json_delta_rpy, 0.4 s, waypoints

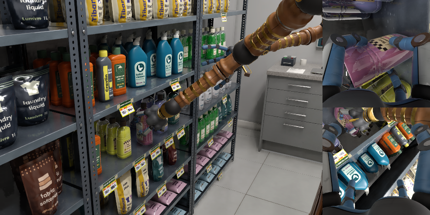R 560 -192 1251, 70 62 -34, 25 23 94, 195, tips 0 -110 178, 110 0 179, 0 110 179, -110 0 178. L 868 -45 933, 77 -28 -58, -63 -52 -58, 81, tips 0 54 178, 47 6 177, -6 -46 177, -49 -4 178. Camera -7 1270 1581, 48 -81 -33, -86 -51 0

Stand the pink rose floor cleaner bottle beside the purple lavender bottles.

{"right": {"position": {"x": 1.3, "y": -0.1, "z": -0.6}, "thumb": {"thumb_x": 0.0, "thumb_y": 0.7, "thumb_z": 0.0}, "index": {"index_x": -0.1, "index_y": 0.0, "index_z": 0.1}, "middle": {"middle_x": 0.0, "middle_y": 0.0, "middle_z": -0.2}, "ring": {"ring_x": 0.1, "ring_y": 0.0, "ring_z": 0.1}}, "left": {"position": {"x": 0.9, "y": 0.7, "z": -1.0}, "rotation": {"roll": -0.1, "pitch": 0.2, "yaw": 0.1}, "grip": 0.34, "thumb": {"thumb_x": 0.0, "thumb_y": -14.7, "thumb_z": -4.1}, "index": {"index_x": -20.3, "index_y": -18.8, "index_z": -8.1}, "middle": {"middle_x": 12.4, "middle_y": 19.3, "middle_z": -7.0}, "ring": {"ring_x": 23.7, "ring_y": 16.5, "ring_z": -8.9}}}
